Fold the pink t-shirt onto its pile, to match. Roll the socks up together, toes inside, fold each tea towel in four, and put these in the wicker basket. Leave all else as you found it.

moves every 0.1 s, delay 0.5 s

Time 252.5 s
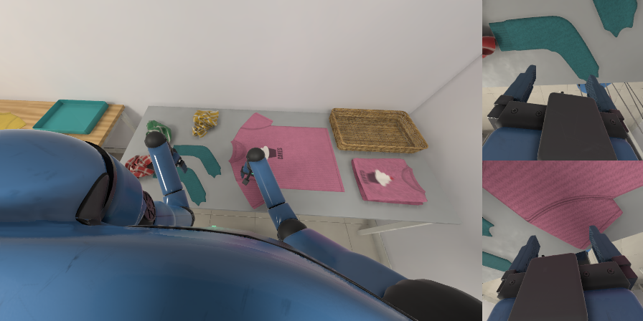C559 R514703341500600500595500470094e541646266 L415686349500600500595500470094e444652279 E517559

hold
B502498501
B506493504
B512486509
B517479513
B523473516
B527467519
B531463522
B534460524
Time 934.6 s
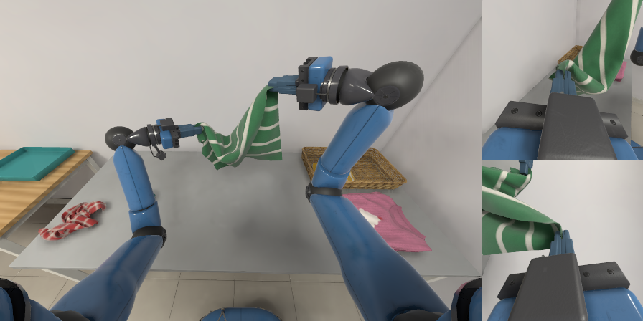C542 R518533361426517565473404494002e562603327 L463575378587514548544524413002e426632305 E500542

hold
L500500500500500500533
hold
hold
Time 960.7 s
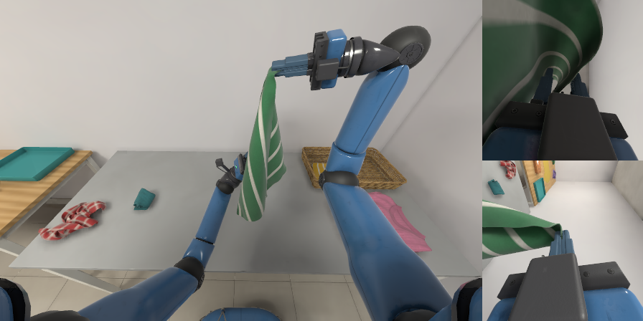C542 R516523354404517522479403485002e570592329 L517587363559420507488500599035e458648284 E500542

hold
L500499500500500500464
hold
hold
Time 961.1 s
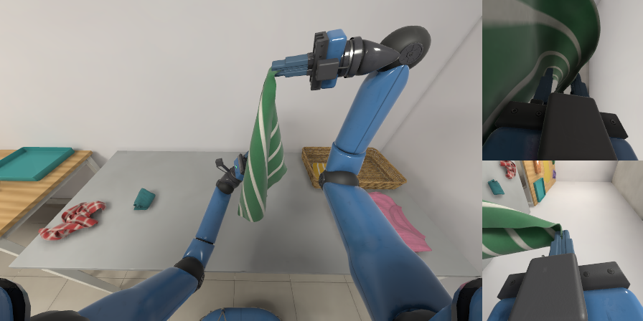C542 R516523354404517522479403485002e570592329 L517587363559420507488500599035e458648284 E500542

L500500499
hold
hold
hold
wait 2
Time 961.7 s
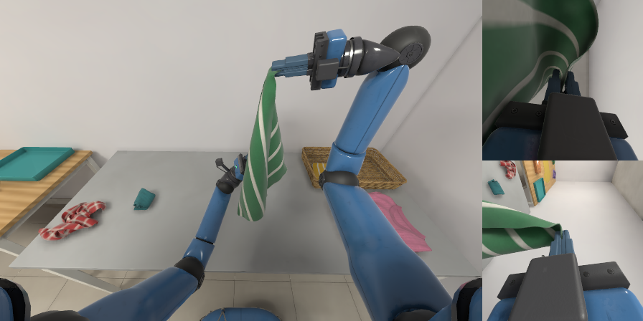C542 R516523354404517522479403485002e570592329 L517587364559420507488500599006e458648284 E500542

hold
hold
hold
hold
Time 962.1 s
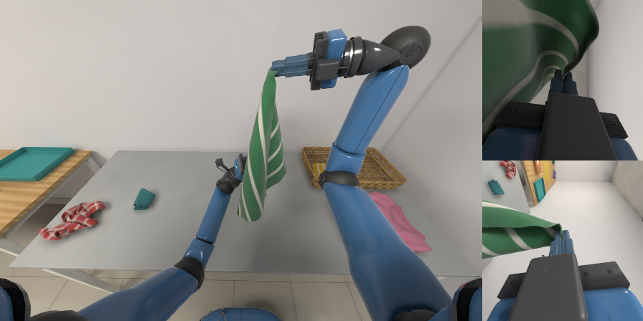C542 R516523354404517522479403485002e570592329 L517587363559420507488500599006e458648284 E500542

hold
hold
hold
hold
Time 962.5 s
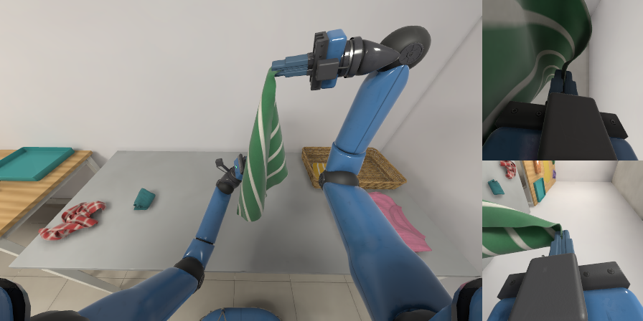C542 R516523354404517522479403485002e570592329 L517587363559420507488500599006e458648284 E500542

hold
hold
hold
hold
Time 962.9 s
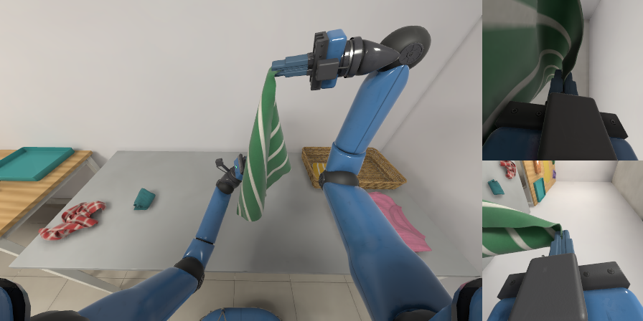C542 R516523354404517522479403485002e570592329 L517587363559420507488500599006e458648284 E500542

hold
hold
hold
hold
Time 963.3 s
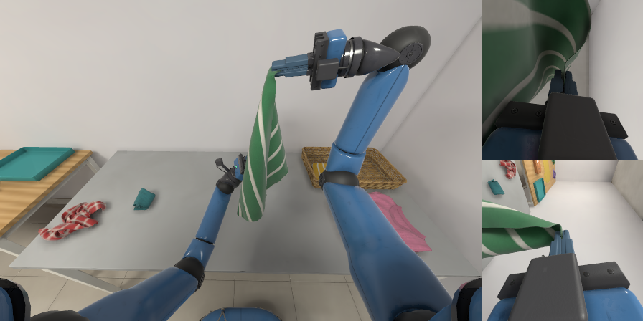C542 R516523354404517522479403485002e570592329 L517587363559420507488500599006e458648284 E500542

hold
hold
hold
hold
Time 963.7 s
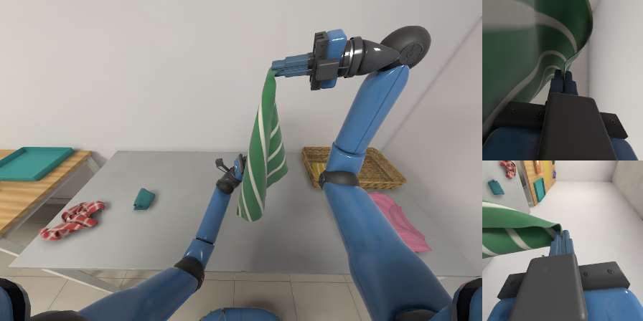C542 R516523354404517522479403485002e570592329 L517587363559420507488500599006e458648284 E500542

hold
hold
hold
hold
